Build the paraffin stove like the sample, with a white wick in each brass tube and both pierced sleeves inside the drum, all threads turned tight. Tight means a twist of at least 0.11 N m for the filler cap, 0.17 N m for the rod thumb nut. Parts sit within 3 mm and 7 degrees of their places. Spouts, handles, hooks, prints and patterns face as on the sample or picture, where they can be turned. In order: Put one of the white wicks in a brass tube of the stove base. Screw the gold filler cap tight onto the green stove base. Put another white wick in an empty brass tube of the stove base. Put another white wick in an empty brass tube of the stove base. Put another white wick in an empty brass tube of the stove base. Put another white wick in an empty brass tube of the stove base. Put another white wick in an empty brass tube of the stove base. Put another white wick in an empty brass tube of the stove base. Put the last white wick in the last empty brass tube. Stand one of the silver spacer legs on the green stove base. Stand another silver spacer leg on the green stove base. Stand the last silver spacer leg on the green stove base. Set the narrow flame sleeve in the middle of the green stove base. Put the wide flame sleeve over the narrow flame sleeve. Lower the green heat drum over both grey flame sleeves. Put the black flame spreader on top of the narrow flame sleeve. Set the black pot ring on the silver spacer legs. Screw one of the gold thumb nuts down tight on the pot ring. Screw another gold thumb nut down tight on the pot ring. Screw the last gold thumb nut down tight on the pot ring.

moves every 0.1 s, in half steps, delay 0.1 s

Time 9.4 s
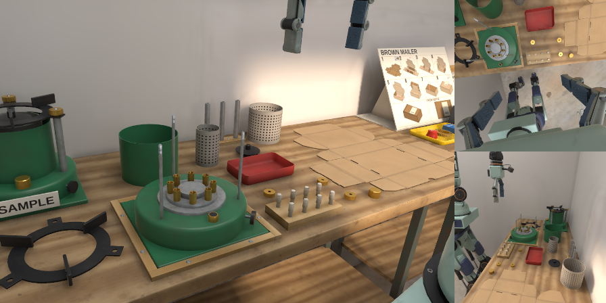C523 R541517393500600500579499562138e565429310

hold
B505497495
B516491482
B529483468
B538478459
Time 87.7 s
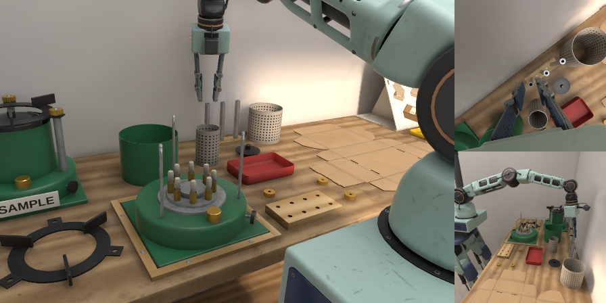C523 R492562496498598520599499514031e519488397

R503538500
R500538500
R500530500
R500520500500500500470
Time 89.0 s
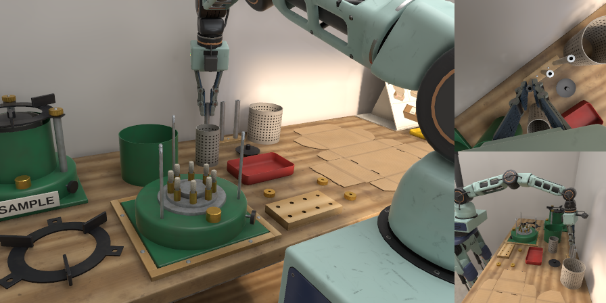C523 R492571496498598520599500514014e518491398

R498412488
R495416460
R494436430e476404427
R492448408e473400411
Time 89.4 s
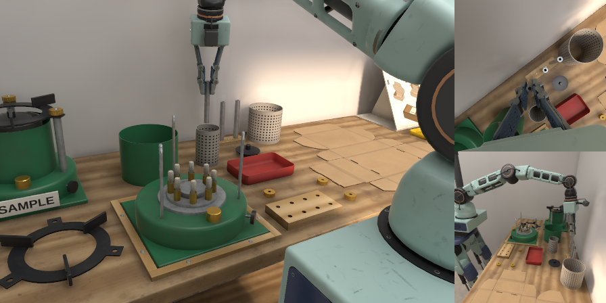C523 R492555492497598520599500514014e518481393

R491454401
R492458400497502500500
R491460398
R491460398
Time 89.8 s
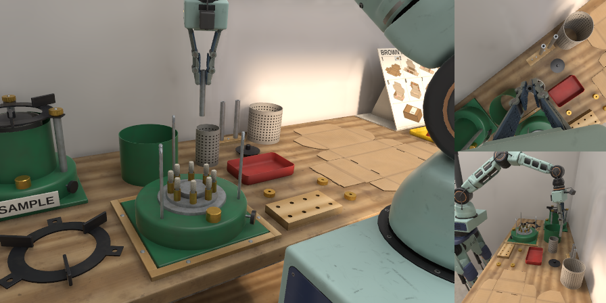C523 R489545471497598521599500514014e515460373

R488460398
R488460401
R488462401496500498500
R488462401
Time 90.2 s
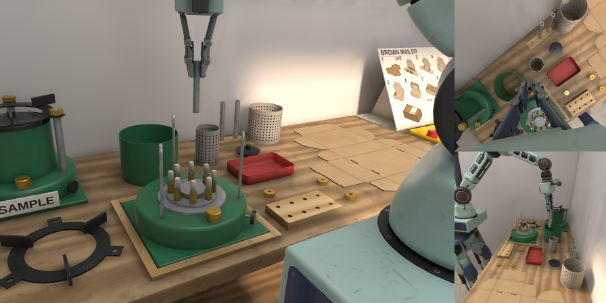C523 R487536449497598521599500514014e519445354

R488460401497500500500
R488462398
R488466398
R487480397496500498500
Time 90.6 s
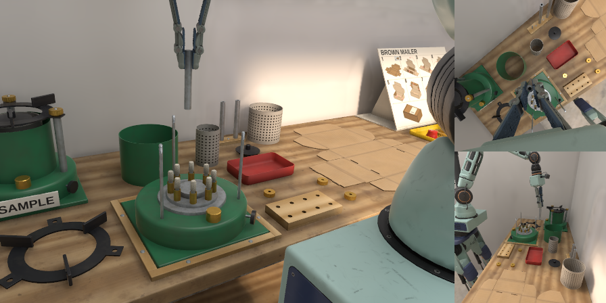C523 R484527427497598520599500514014e529436339

R487494394
R486504392
R487506394
R487506394497500500500
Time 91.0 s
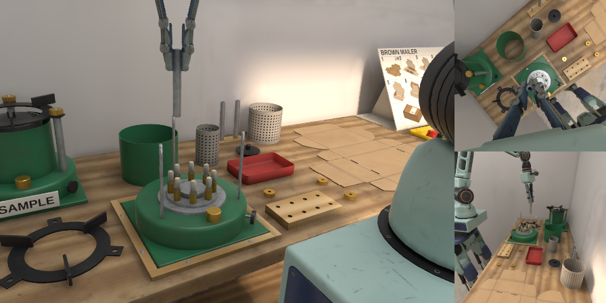C523 R481525404498598519599500514014e543431331

R490506400
R490506420
R493504448
R498502476
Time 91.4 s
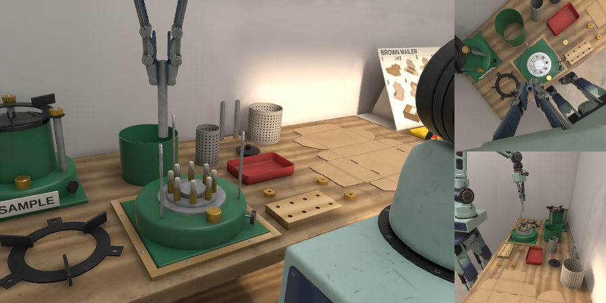C523 R479526383498598519599500514014e553429328

R499500493497500500500
hold
hold
R501504502503500500500
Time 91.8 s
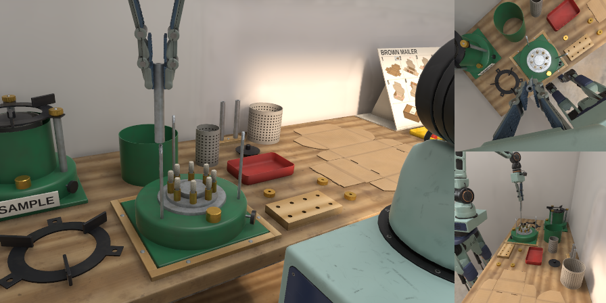C523 R479526380498598518599500514014e553429328

R503508500504500499500
R502512499503500500500
R500512500
R500508500
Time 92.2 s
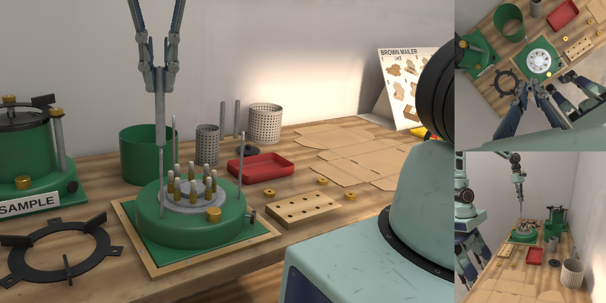C523 R479528380498598520599499514014e553429328

hold
R500500500
hold
R500502500
R500514500
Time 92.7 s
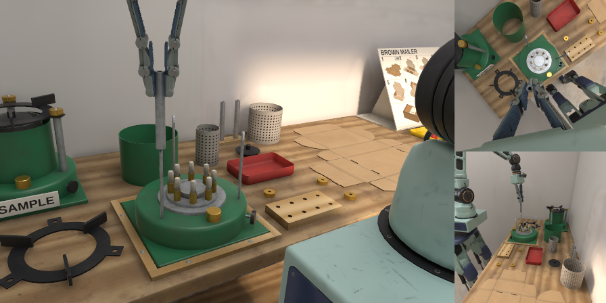C523 R479529380498598520599500514014e553429328

R500530500
R500550500
R500566500
R500572500
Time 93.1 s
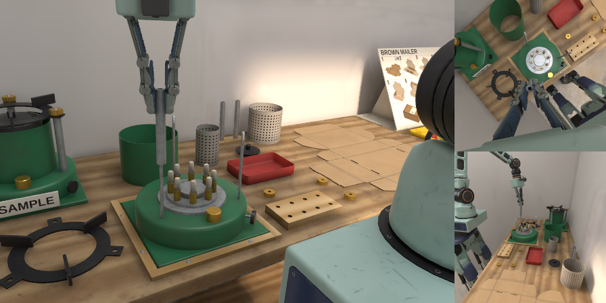C523 R479538380498598519599499514014e550429328

R503572500e453510490
R501570502
R503564503502500499500
R503550503
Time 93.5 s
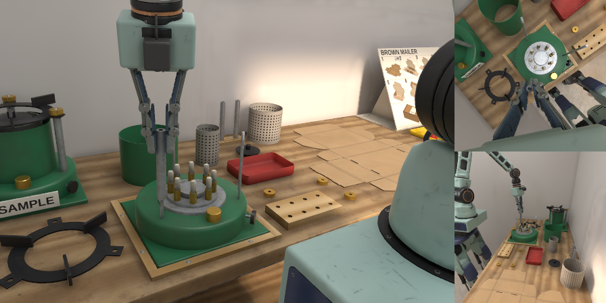C523 R479553379498598519599500514014e539431326

R503536503
R503524503
R501516504
R501510504
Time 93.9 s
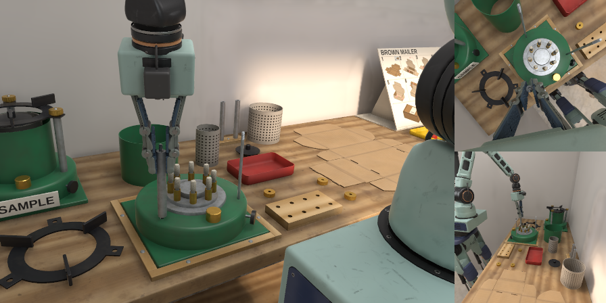C523 R479561379498598519599500514014e533433326

R501504504502502499513
hold
R501500502500500500500
hold
